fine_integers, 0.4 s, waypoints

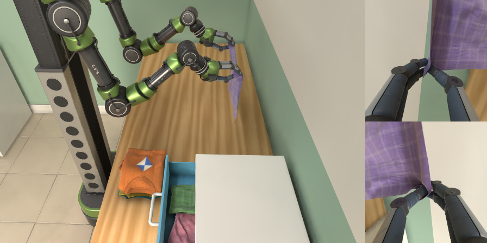R 652 -113 1143, 96 20 -20, 21 -1 98, 0, tips 0 -3 146, 12 4 148, -12 4 147. L 652 142 1141, 96 -20 -21, -21 -1 -98, 0, tips 0 7 147, 12 -4 148, -12 -4 148. Base. Camera 470 -1089 1765, -3 74 -67, 100 3 -1
65155,-11264,114255,12848,14997,12797,0,0,-290,14557,1151,397,14796,-1152,400,14687,65179,14227,114075,-12900,15013,-12762,0,0,690,14710,1152,-433,14797,-1152,-398,14826,0,0,0

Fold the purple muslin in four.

65129,-11279,114239,12841,15001,12791,57,0,2161,13024,1151,-1805,13566,-1152,-1484,13711,65177,14256,114077,-12900,15011,-12756,0,0,86,14484,1151,80,14584,-1152,175,14596,0,14,-1
